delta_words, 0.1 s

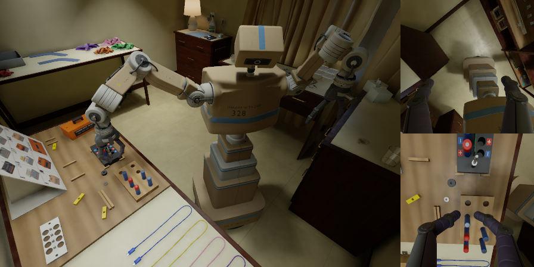R -358 628 588, -1 100 0, 71 1 71, 25, tips 0 -21 146, 0 20 146. L 507 443 643, 0 100 0, -97 0 -25, 126, tips 0 75 146, 0 -74 147. Base. Camera 1556, 1 64 77, 100 -2 0

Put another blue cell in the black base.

R right 32 down 13 near 31 tipright 1 open 1t500500500i500500500 L tipaway 0 B500500500
